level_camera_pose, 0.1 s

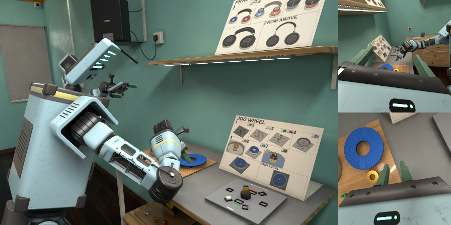R 62 443 1069, 49 83 27, 49 0 -87, 30. L -235 119 1309, 75 7 -65, -63 36 -69, 110. Base. Camera 538, -1 19 98, 100 5 0
R515611517549583527549500413030 L441530577575507435437536431110 B500500500

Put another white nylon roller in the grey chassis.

R506610527547583530554500416030
